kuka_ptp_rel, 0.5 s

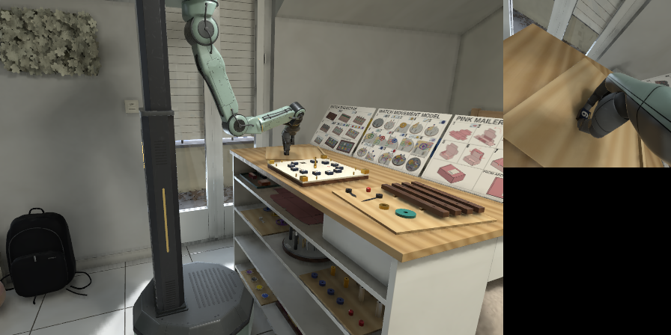R joints -6 15 90 34 -89 -63, 577 175 31, 0 0 -100, 29 96 0, 10, tips 20 35 149, 21 76 150, 8 52 88, -13 49 79. Torso joints 725. Base. Camera -206 -1314 371, 35 90 -25, 93 -36 0

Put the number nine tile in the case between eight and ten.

PTP_REL {A1 0.74, A2 -1.48, A3 7.36, A4 -1.75, A5 -1.98, A6 7.74}
GRIP(0.0)
SET_thumb({thumb_x 0.1, thumb_y 5.2, thumb_z -1.3})
SET_index({index_x 1.0, index_y -5.3, index_z -0.8})
SET_middle({middle_x 0.1, middle_y 0.3, middle_z -5.5})
SET_ring({ring_x 0.0, ring_y 0.0, ring_z -3.6})
